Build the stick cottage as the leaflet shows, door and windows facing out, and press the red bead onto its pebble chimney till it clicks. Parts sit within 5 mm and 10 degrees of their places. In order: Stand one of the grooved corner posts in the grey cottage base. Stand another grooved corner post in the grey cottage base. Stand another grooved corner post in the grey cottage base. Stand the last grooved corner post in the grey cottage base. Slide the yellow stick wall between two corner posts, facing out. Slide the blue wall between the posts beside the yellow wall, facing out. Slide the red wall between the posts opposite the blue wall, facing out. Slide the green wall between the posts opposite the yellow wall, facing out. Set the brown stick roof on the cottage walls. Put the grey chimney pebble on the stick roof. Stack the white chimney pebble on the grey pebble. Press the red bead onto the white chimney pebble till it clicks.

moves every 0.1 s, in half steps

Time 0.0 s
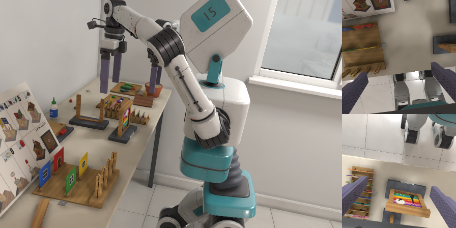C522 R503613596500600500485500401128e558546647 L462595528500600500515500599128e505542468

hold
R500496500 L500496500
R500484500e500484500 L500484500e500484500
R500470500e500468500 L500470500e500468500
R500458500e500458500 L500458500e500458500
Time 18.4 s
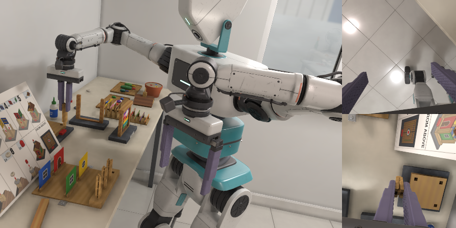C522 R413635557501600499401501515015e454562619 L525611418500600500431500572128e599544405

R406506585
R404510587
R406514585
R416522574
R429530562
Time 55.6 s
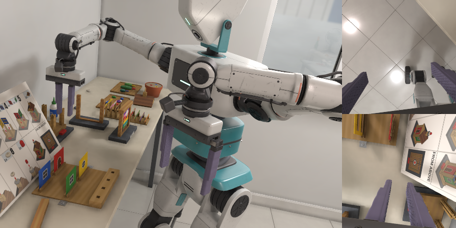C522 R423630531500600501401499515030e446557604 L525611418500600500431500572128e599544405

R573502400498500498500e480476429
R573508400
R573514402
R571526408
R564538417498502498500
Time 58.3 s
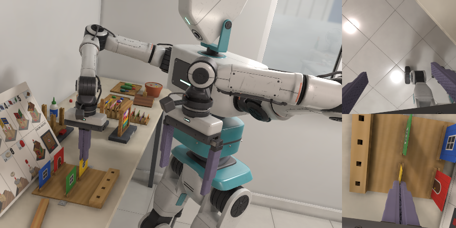C522 R449654497500600500401500516001e439560567 L525611418500600500431500572128e599544405

R500464500
R498434502500504500500
R496410504500510500500
R491394511500522500500
R483394519500532500500e516450529
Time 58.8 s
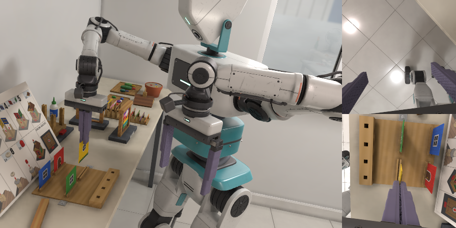C522 R448635498500600500403500524001e441552572 L525611418500600500431500572128e599544405

R477404525502538500500e516454533
R471416530502540500500e514466533
R466428538500540500500e512474539
R460438544500540500500
R455446552502540500500
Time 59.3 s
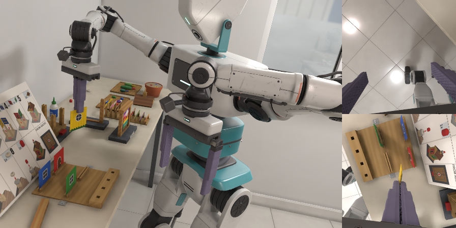C522 R439612507500600500419500558001e445543583 L525611418500600500431500573128e599544405

R447456561502542500500
R439466569500546500500
R432476578500548500500
R426486584502550500500e513508551
R422496588502552500500e512512547
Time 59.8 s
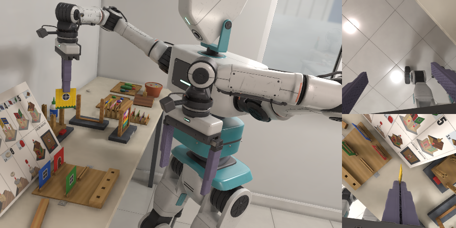C522 R422604527501600500451501587001e448544597 L525611418500600500431500572128e599544405

R421504590502554502500e510518544
R419512592502554502500e508520538
R422520588502552500500e506520530
R430530580502548500500e503522524
R439542569502538502500e501522518
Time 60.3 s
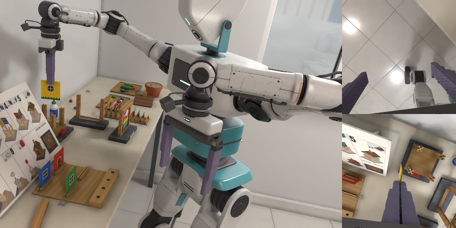C522 R401608551501600500499500600001e450550607 L525611418500600500431500573128e599544405

R451550555502528502500
R466560540500518502500
R477566525500510502500
R489556513
R496540504
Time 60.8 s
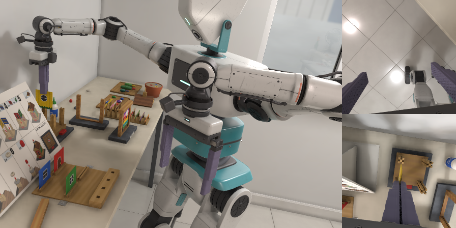C522 R392623561501600500515500599001e449556610 L525611418500600500431500572128e599544405

R500520500
hold
hold
R500500498
R500504498
R498506498
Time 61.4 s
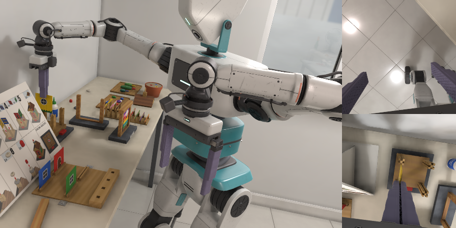C522 R392626561500600500515500599001e449557610 L525611418500600500431500572128e599544405

R498508500500500498500
R500510500
R500510500
R500508500
R500508500
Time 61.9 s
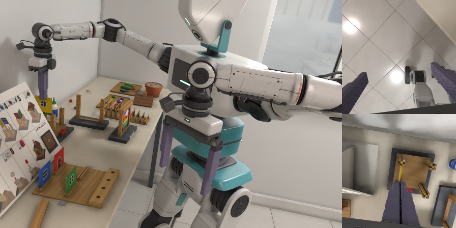C522 R392629561501600500515500599001e448558609 L525611418500600500431500572128e599544405

R500508500
hold
R500502500
hold
hold
R500512500
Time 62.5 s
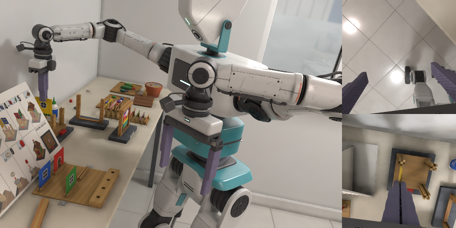C522 R392630561501600500515500599001e448558609 L525611418500600500431500572128e599544405

R500526500
R500538502
R500546500
R500550500
R500548500
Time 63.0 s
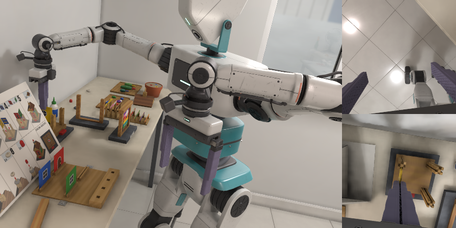C522 R392640561501600500515499599001e448562609 L525611418500600500431500572128e599544405

R500538500
R500530500
R502520500
R500512498
hold
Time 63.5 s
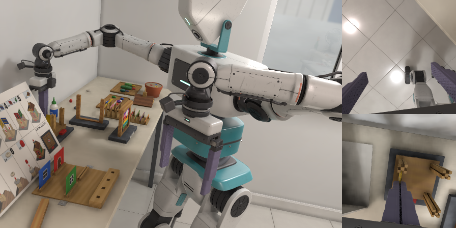C522 R392647561501600500515500599001e447564609 L526611418500600500431500572128e599544405

hold
hold
R500502500
hold
hold
hold
R500500500
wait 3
R500500500500500500515
hold
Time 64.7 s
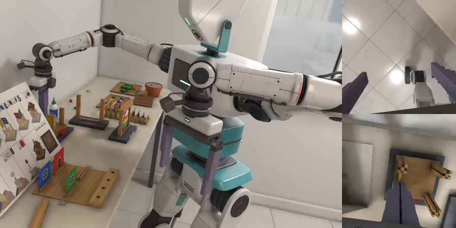C522 R392647561501600500515500599001e447564609 L525611418500600500431500572128e599544405

hold
hold
hold
hold
R500496500
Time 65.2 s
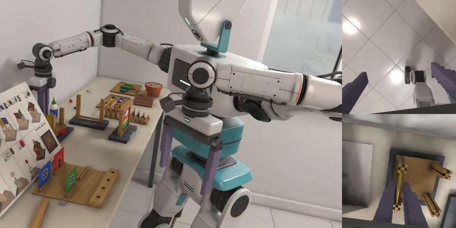C522 R392647561501600500515499599016e447564609 L525611418500600500431500572128e599544405

R500484500
R500462500
R500426498500494500500
R502398492500486500503
R505384482500474500500
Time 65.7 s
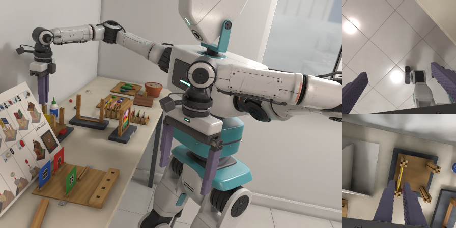C522 R393629560501600500507500600016e448560610 L525611418500600500431500572128e599544405

R511388471500466500505
R514408459500464500500e499458474
R517434447500464500508e494464466
R525462433500462498500
R530484416500460498508
